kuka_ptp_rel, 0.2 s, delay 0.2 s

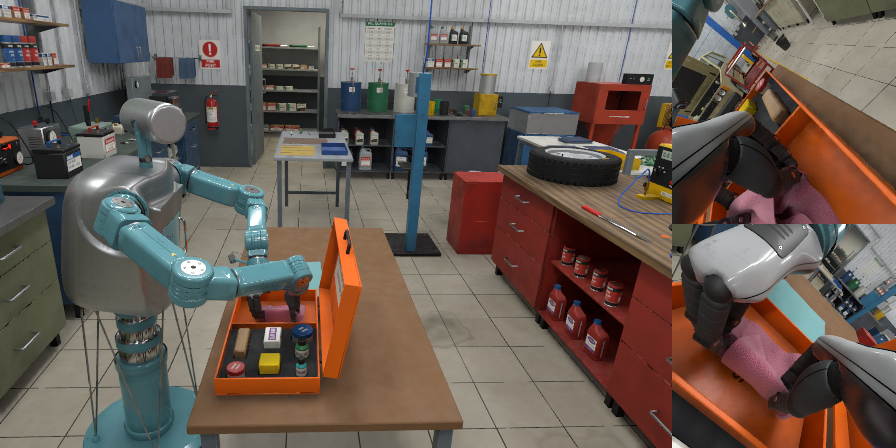R joints 76 43 -77 79 108 -64 -65, 531 -187 837, 0 1 -100, 0 100 1, 0, tips 13 35 125, 17 51 126, 3 50 126. L joints 84 -4 -96 80 73 -44 -6, 426 -186 839, 12 -2 -99, 0 100 -2, 0, tips 16 -36 124, 20 -50 124, 5 -47 126. Torso joints 259. Base. Camera 563 -1435 1580, 7 94 -34, 100 -6 3

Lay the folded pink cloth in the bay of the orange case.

R: PTP_REL {A1 0.02, A2 -0.01, A3 0.01, A4 -0.06, A5 0.04, A6 -0.03, A7 -0.05}
R: GRIP(0.4)
L: PTP_REL {A1 0.03, A2 -0.06, A3 -0.02, A4 -0.16, A5 0.12, A6 0.04, A7 -0.13}
